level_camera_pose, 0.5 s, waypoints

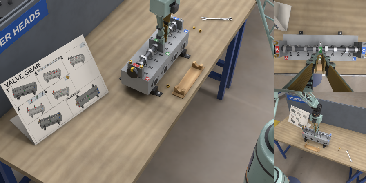R 116 1236 1451, 0 100 0, 62 0 79, 12. Camera 1438, 0 74 67, 100 0 0
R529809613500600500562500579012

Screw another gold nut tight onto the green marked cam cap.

R529809613500600500600500509000
